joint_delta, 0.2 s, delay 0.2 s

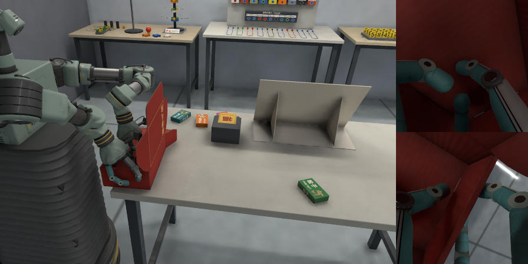R joints 120 26 -131 129 -135 68 -1, 479 -125 828, 47 2 -88, 5 -100 0, 36, tips 0 -26 147, 23 13 147, -23 13 146. L joints 84 24 -86 121 -143 107 65, 438 28 797, 23 -13 -96, 97 6 23, 10, tips 0 -1 146, 16 -10 108, -17 -10 109. Torso joints 220. Base. Camera 808 -880 1469, -12 86 -50, 99 15 1

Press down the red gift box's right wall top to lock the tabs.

R501500501497505498497501i500499500m500500500 L443501463479455456508508t500513507i500501500m500500500 T538 B500500500
